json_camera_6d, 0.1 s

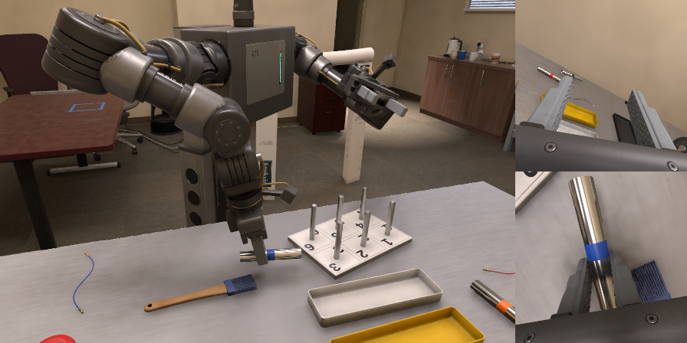R 7 169 722, 22 88 42, 9 41 -91, 21. L 271 -139 735, 8 44 -90, -92 -32 -24, 60. Base. Camera 492, 0 -91 -42
{"right": {"position": [0.007, 0.169, 0.722], "rotation": [0.971, -0.239, -0.013, 0.090, 0.414, -0.906], "gripper": 0.021}, "left": {"position": [0.271, -0.139, 0.735], "rotation": [0.391, -0.840, -0.376, -0.917, -0.319, -0.239], "gripper": 0.060}, "base": [0.000, 0.000, 0.000]}

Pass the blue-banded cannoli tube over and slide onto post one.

{"right": {"position": [0.028, 0.126, 0.708], "rotation": [0.939, -0.343, -0.035, 0.116, 0.411, -0.904], "gripper": 0.000}, "left": {"position": [0.265, -0.146, 0.730], "rotation": [0.392, -0.840, -0.375, -0.917, -0.321, -0.238], "gripper": 0.060}, "base": [0.000, 0.000, 0.000]}
